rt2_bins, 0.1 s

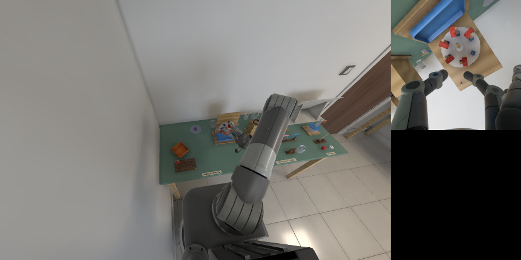R 591 -270 180, 96 4 -27, 14 78 61, 36, tips 0 -30 176, 30 124 157, 0 29 178, -30 124 157. Base. Camera 15 145 997, 61 -9 -79, -14 -99 0

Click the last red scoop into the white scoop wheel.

0 128 147 130 111 142 138 210 128 128 128 128 128 128 128 126 128 128 128 128 128 128 128
